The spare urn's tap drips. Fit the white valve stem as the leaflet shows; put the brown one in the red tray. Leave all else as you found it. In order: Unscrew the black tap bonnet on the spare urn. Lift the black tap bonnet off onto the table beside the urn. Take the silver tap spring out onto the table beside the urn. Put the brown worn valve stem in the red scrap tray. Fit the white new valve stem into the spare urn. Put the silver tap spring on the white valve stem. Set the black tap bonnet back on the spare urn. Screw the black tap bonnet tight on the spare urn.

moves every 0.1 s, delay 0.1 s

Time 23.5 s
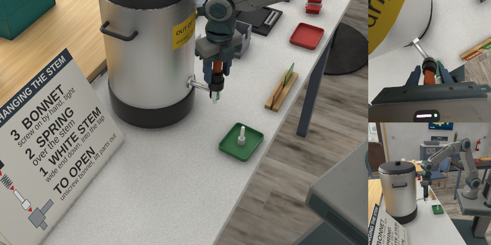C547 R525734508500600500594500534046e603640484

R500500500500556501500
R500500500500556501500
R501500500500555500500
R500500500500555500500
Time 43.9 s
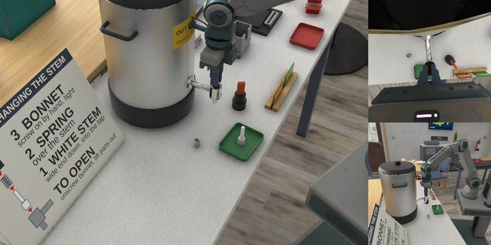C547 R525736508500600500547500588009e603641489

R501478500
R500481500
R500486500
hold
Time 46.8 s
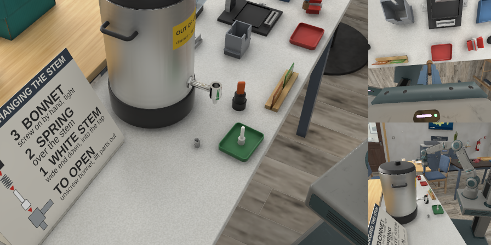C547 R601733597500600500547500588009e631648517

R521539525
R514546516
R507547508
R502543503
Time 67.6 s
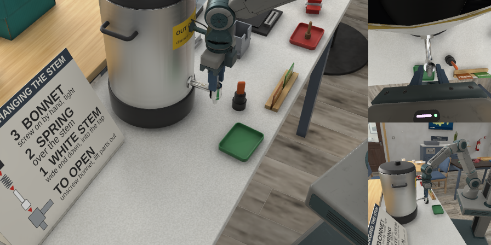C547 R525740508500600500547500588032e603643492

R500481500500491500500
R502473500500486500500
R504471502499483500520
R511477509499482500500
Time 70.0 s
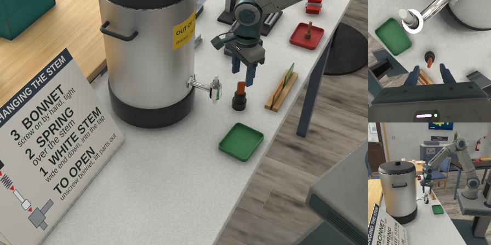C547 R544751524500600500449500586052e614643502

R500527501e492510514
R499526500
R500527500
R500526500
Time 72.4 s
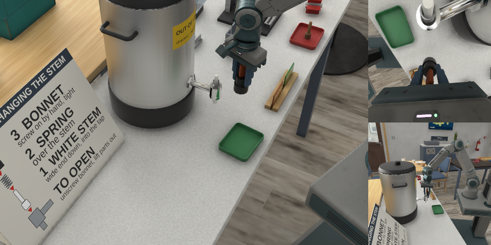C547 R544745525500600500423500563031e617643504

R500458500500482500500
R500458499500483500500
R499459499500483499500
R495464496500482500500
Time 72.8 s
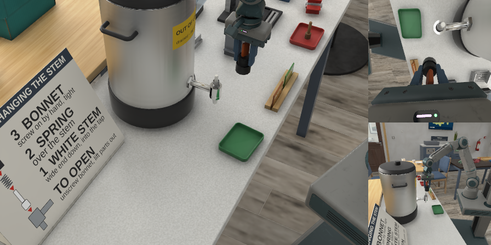C547 R544727524500600500409500541031e622639498

R491470492500482500500
R485478487500482500500e497503503
R479485483499482500500
R474492479500482499500
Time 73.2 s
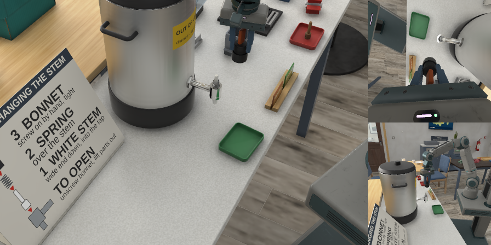C547 R538719519500600500402500518031e621639499

R472497474500483500500
R473500476500485500500
R478502482500488500500
R487506488500492500500
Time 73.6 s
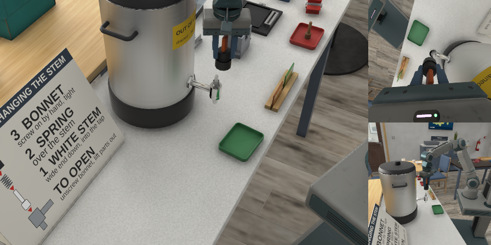C547 R527718509501600500400501495031e613643502

R494508494
R498505498
hold
hold
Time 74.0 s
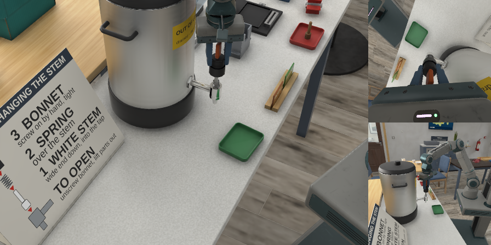C547 R525721508500600500400500492031e611644502

hold
hold
R501507500500493500500
R501514500500487500500
R500516501500485500500
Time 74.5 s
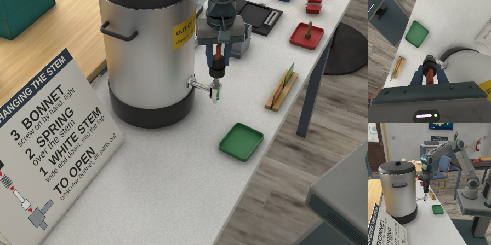C547 R525724508500600500402500483031e611645504

R500515500500485500500
R500514500500486500500
R500512500500488500500
R500510500499491500500
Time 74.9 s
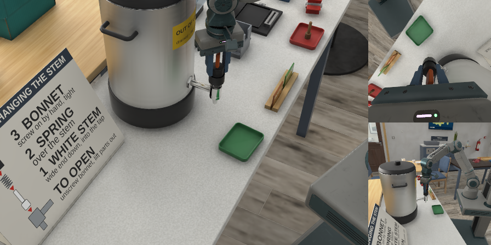C547 R525730508500600500407500463031e610647507

R500509500500494501500
R500508500500496501500
R501507500500496500500
R500504500
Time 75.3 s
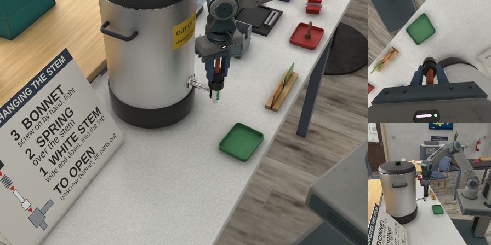C547 R525733508500600500411500455031e610648509

hold
hold
R500501500500523500500
R500501500500546500500
R500501500500555500500
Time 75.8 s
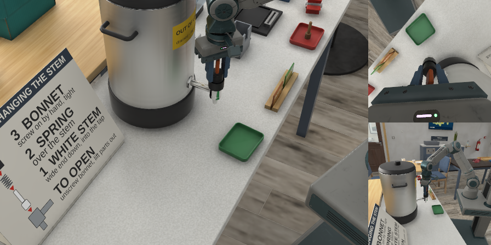C547 R525733508500600500403500477031e609646505

R500501500500556500500
R500501500500556500500
R500501500500556500500
R501501500500556500500
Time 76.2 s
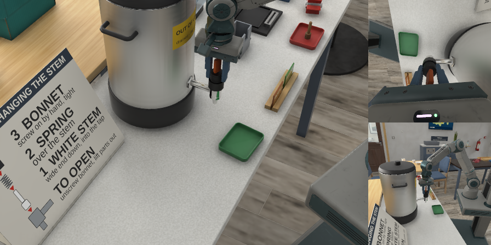C547 R525733508500600500417500556031e607643498

R501501500501556500500e498496488
R501500500501556500500
R501500500501556501500
R501500500501555500500
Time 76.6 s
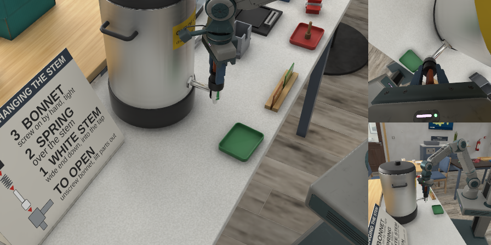C547 R525734508500600499487501599031e606642493

R501500500501555500500
R501500500501556500500
R501500499501556500500
R501500499501556500500
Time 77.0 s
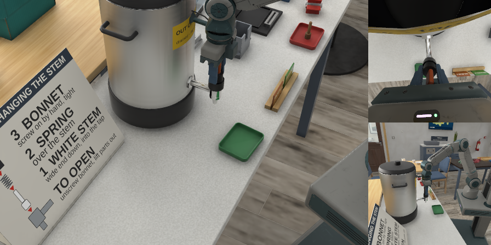C547 R525734508500600500565501576031e604641488

R501500499500555500500
R501500499500555500500
R501499499500556500500
R501499499500556500500
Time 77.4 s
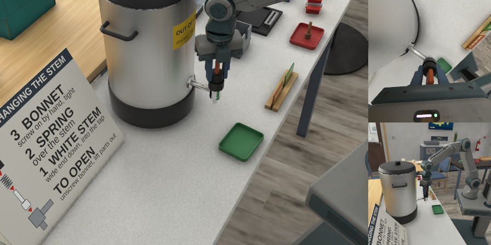C547 R525734508500600500600500503031e603640483

R500499499500555500500
R500499499500555500500
R500499499500554500500
R500499499500545500500
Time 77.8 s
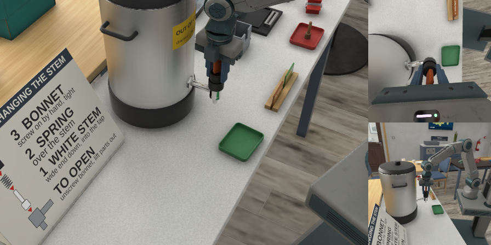C547 R525734508500600500570500428031e601640480

R500499499500533500500
R500499499500522500500
R500499499500513500500
R500499499500506500500
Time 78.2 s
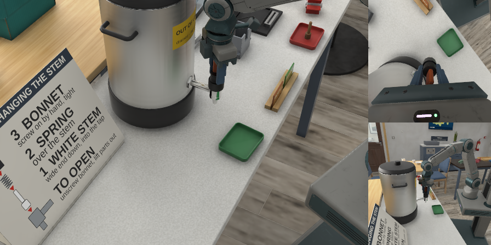C547 R525734508500600500532500405031e600640478

hold
hold
R500499499500499500515
hold
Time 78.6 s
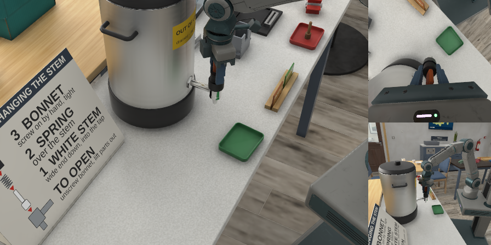C547 R525734508500600500528500404032e600640478

R500499500
R500500501500500500500
R500500501500496500500
R500500500500477500500e503499507
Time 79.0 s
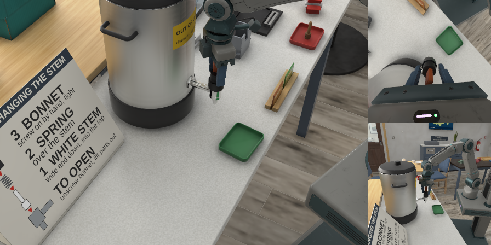C547 R525734508500600500530500404046e600640478

R500500500500456500500
R501500501500446500500
R500500500500445500500
R500500500500445500500
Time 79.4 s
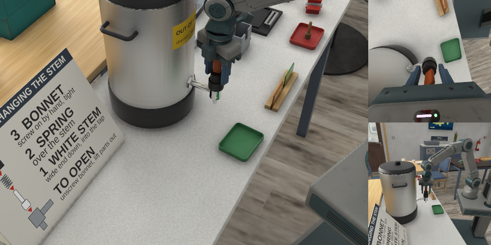C547 R525734508500600500581500441046e602640482

R500500500500444499500
R500500500500444499500
R500500500500444500500
R501500500500445500500
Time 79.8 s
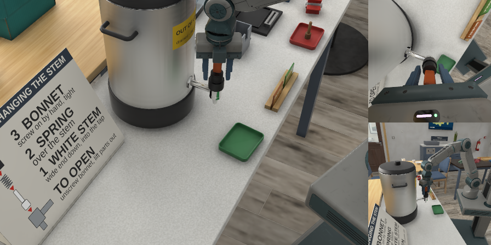C547 R525734508500600500598500521046e603640485

R501500500500445499500
R500501500500444499500
R500501501499444500500e504503514
R500500500499445500500
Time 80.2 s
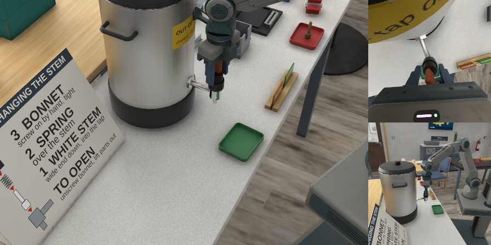C547 R525734508500600500550500587046e605641490

R500499500500445500500
R500500500500444500500
R500500500500444499500
R500500500500445499500
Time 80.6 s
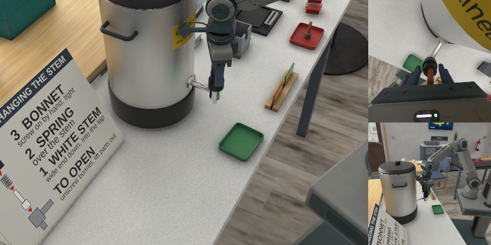C547 R525734508500600500460500591046e606642495

R500500500500445500500e504505516
R500501501500444500500
R500500501500444500500
R500500499500444500500
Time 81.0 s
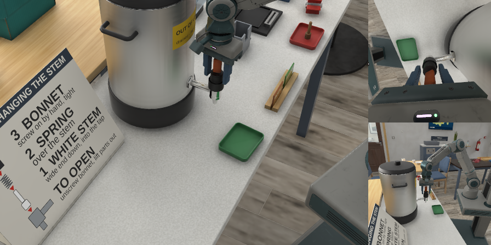C547 R525734508500600500405500531046e608645502

R501500500500446500500
R500501500500452500500
R500500500500461500500e502509516
R500500500500477499500
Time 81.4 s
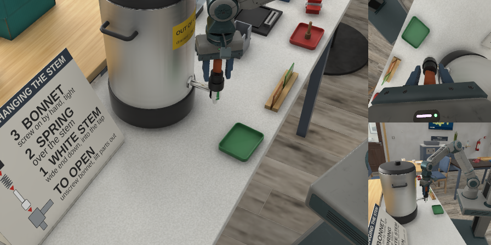C547 R525734508500600500406500467046e610648508

hold
R500500499500499500500
R500500500500500500460
R500500500500500500460
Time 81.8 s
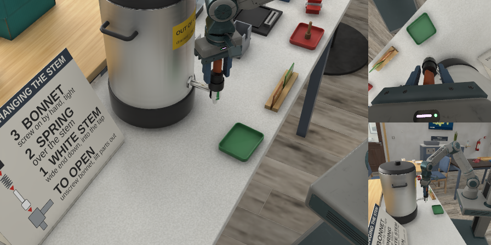C547 R525734508500600500411500454046e609649509

R500500500500501500460
R500500500500501500490
R500500500500504500490
R500500500500523501490
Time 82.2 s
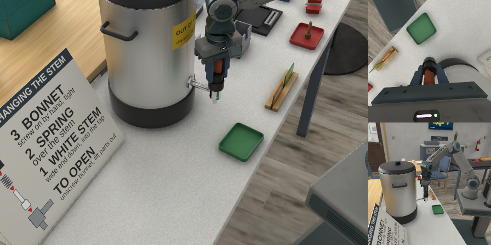C547 R525734508500600500410500456032e609648509

R500500500500544501500
R500500500500554501500
R500500500500555501500
R500500500500555501500
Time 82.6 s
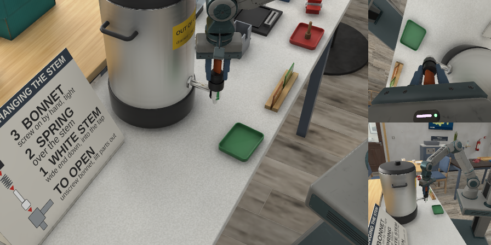C547 R525734508500600500404500528032e608645502

R500499500500556501500
R500499500501556501500
R500499500501556500500
R500499500501556500500
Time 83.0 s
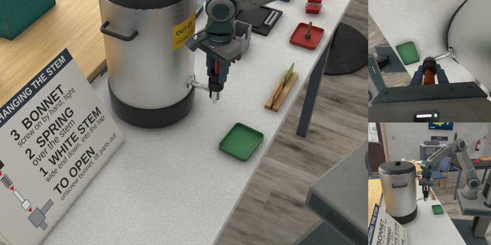C547 R525734508500600499448501585032e606643495

R500499500501555501500
R500499500501555500500
R500499500501556500500
R500499500501556500500
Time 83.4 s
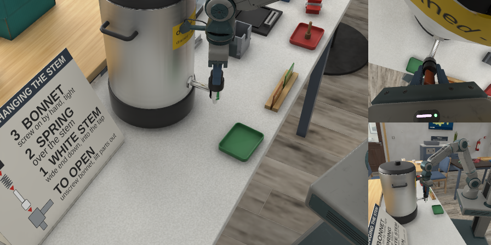C547 R525734508500600499528501596032e605641490

R500499500501555500500
R500499500501555500500
R500499500501556500500e498498492
R500499500501556500500
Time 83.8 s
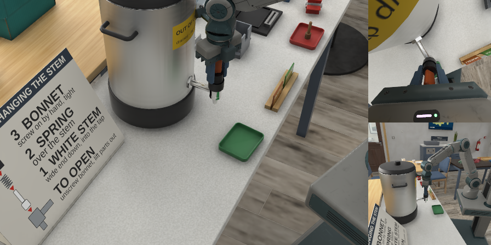C547 R525734508500600499590501544032e603640486

R501499500501556500500
R501499500501556500500
R501499500501555500500
R501498500501555500500
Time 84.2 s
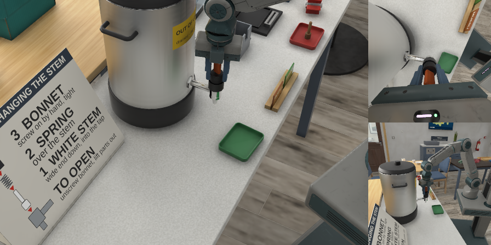C547 R525734508500600500588500453032e602640482

R501498500500554500500
R501498500500545500500
R501498500500533500500
R501498500500522500500
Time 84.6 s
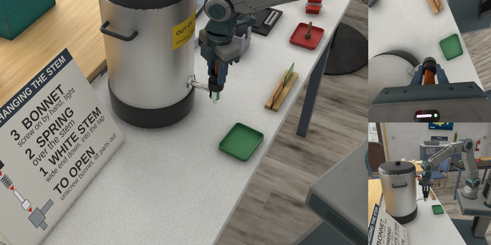C547 R525734508500600500545500411032e601640479

R500498499500513500500
R501498499500506500500
hold
hold
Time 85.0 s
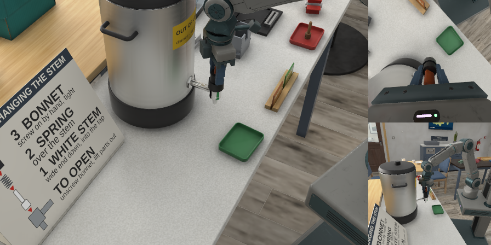C547 R525734508500600500529500404032e601640478

R501498500500500500514
hold
hold
hold
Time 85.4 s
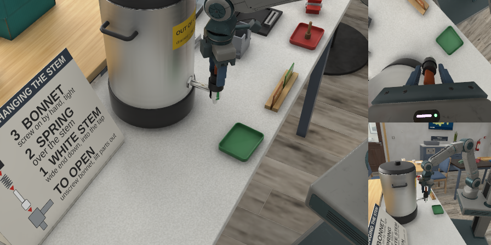C547 R526734508500600500528500404046e601640478

R500501500500496499500
R500500500500476499500
R500500500500456500500
R500500500500447500500
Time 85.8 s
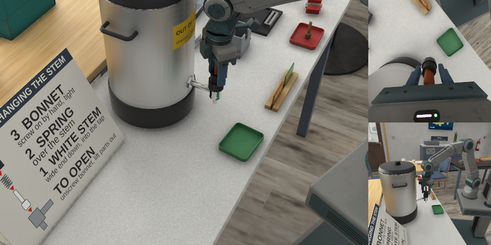C547 R525734508500600500551500414046e601640479

R500500500500445500500
R500500500500444500500
R501500500500444500500e505501512
R500500500500444499500
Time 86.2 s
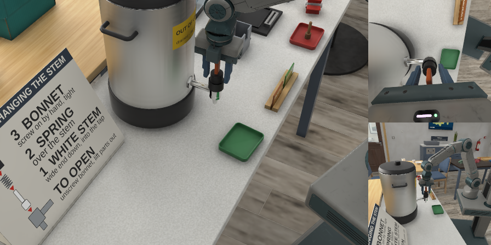C547 R525734508500600500598500479046e603640483

R500500501500444499500
R500500500500444500500
R501500500499445500500
R500500500500445499500
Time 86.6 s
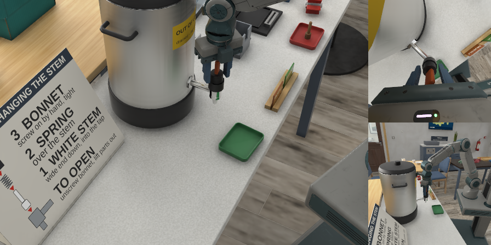C547 R525734508499600500581500559046e604640488

R500501500500444499500
R500500500500444500500
R500500501500445500500
R500500500500445500500
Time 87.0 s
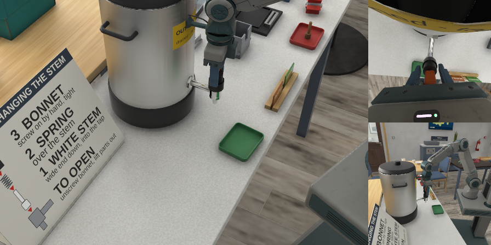C547 R525734508500600500500500600046e606641492

R500500500500444499500e504505516
R500500500500444499500
R500500500500445500500
R500500499499445500500
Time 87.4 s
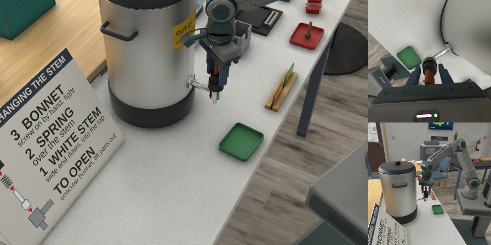C547 R525734508500600500433500575046e607643498

R501500500500444499500
R500501501500444500500
R500500500500446500500
R500500500500452500500
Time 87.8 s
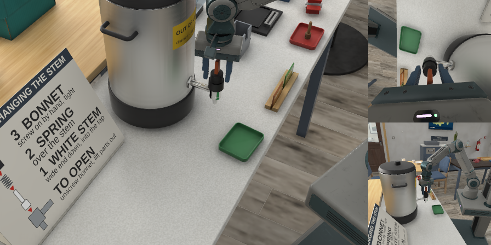C547 R525734508500600500400500501046e609646505

R500500500500461500500e502508516
R500500500500477500500
R500500500500492500500
hold
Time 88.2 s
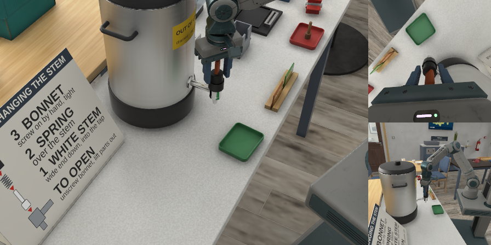C547 R525734508500600500411500455046e610648509

R500500500500500500460
R501500501500501500460
R500500500500501500468
hold
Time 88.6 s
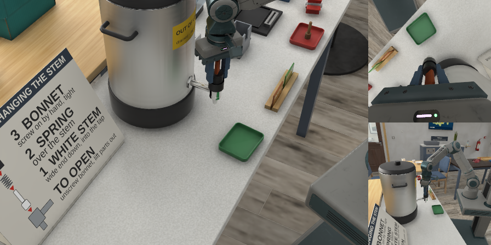C547 R525734508500600500411500455032e610648509

R500500500500504500500
R500500500500523500500
R500500500500544500500
R500500500500554500500
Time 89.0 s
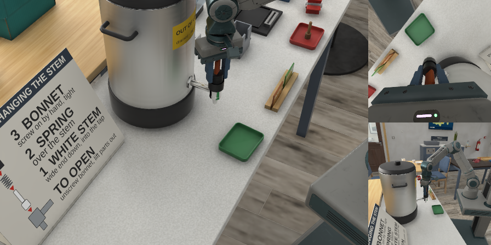C547 R525734508500600500403500477032e609646506

R500500500500555500500
R500499500500555501500
R500499500500556501500
R501499500500556501500
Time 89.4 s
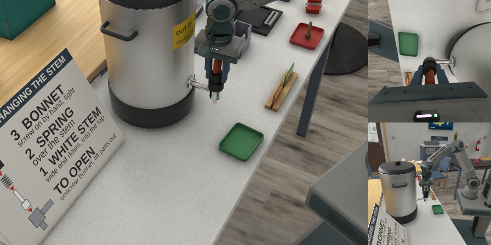C547 R525734508500600500417500556032e607643498

R501499500501556500500
R501499500501555500500
R501499500501555500500
R501499500501556500500
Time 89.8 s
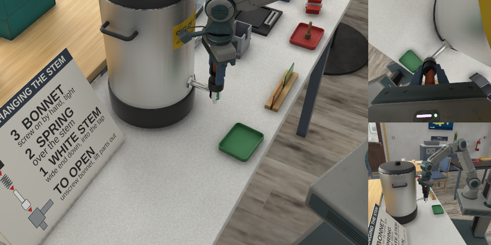C547 R525734508500600499486501599032e605642492

R501499500501556500500
R501499500501556500500
R501499500501555500500
R501499499501555500500
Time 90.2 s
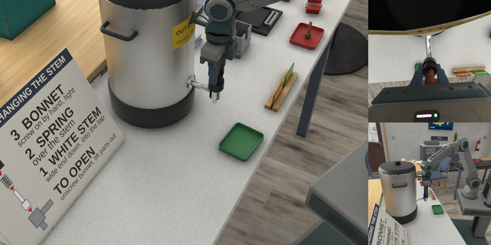C547 R525734508500600499565501576032e604641487

R501499499501556500500e498499492
R501499499501556500500
R501499499501555500500
R501499499501555500500
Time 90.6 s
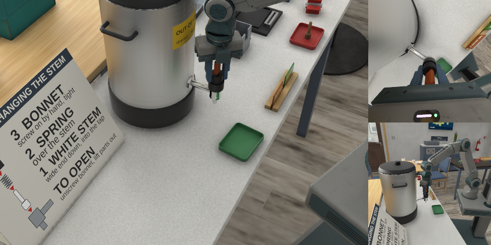C547 R525735508500600500600500503032e603640484

R501498499500556500500
R500498499500556500500
R500498499500554500500
R500498499500544500500
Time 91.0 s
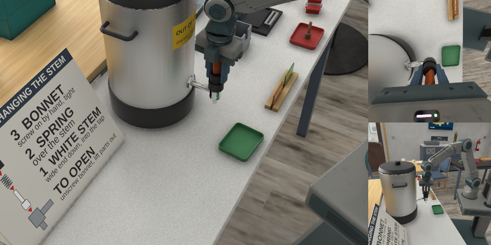C547 R525735508500600500562500422032e601640480

R500498499500533500500
R500498499500522500500
R500498499500513500500
R500498499500506500500
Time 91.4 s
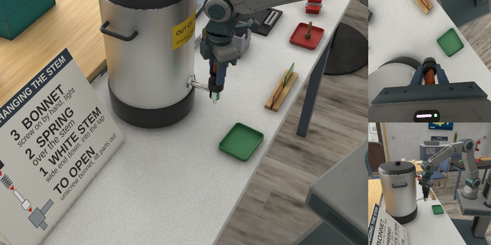C547 R525735508500600500530500405032e600640478

hold
hold
R500498499500499500514
hold
